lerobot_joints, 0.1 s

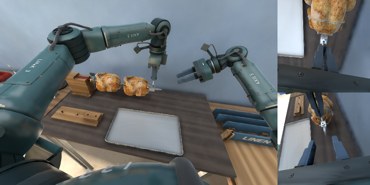R joints 68 16 -43 61 -80 87 -61, 569 -11 192, -12 81 -57, 99 14 0, 40. L joints 101 21 -94 70 -81 93 142, 552 108 184, 0 0 -100, 100 5 0, 5. Torso joints 392. Base. Camera 108 29 477, 70 25 -67, 34 -94 0
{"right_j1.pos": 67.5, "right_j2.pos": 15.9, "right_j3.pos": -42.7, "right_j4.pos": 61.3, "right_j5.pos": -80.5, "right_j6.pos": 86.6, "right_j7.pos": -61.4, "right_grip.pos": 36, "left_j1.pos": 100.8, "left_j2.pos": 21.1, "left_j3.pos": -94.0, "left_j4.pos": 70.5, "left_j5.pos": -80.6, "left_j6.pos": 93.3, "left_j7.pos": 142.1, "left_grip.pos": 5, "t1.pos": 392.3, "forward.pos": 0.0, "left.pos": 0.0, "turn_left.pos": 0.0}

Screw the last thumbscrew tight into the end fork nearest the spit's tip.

{"right_j1.pos": 67.5, "right_j2.pos": 15.9, "right_j3.pos": -42.7, "right_j4.pos": 61.3, "right_j5.pos": -80.4, "right_j6.pos": 86.6, "right_j7.pos": -61.4, "right_grip.pos": 36, "left_j1.pos": 100.4, "left_j2.pos": 21.1, "left_j3.pos": -94.2, "left_j4.pos": 70.8, "left_j5.pos": -80.9, "left_j6.pos": 92.8, "left_j7.pos": 142.4, "left_grip.pos": 0, "t1.pos": 392.3, "forward.pos": 0.0, "left.pos": 0.0, "turn_left.pos": 0.0}
